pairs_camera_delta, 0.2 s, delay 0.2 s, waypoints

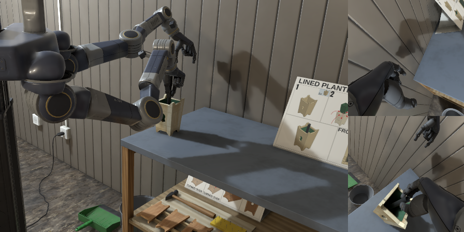R -17 -92 1442, -5 93 38, 38 -33 86, 7, tips 16 36 124, 24 59 125, 7 56 125, -10 43 56, -22 42 51. L 54 -268 1693, -4 96 27, -98 2 -22, 47, tips 15 -4 125, 15 -90 126, 6 -44 74, -10 -40 66, -22 -40 59. Base. Camera 577, 5 -94 -34

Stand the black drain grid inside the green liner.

R: position x=-1 y=+9 z=+3 rotation rx=+0.1 ry=+0.0 rz=+0.0 grip=-7 thumb thumb_x=+2 thumb_y=+15 thumb_z=-5 index index_x=-2 index_y=-11 index_z=-4 middle middle_x=-1 middle_y=-6 middle_z=-2 ring ring_x=+0 ring_y=+0 ring_z=+0 little little_x=+1 little_y=+0 little_z=+0 | L: position x=+0 y=+0 z=+1 rotation rx=+0.2 ry=-0.4 rz=-0.3 grip=+1 thumb thumb_x=+0 thumb_y=+0 thumb_z=+0 index index_x=+0 index_y=-1 index_z=+0 middle middle_x=+0 middle_y=+0 middle_z=+0 little little_x=+1 little_y=+0 little_z=-1 | base forward=+0 left=+0 turn_left=+0.0
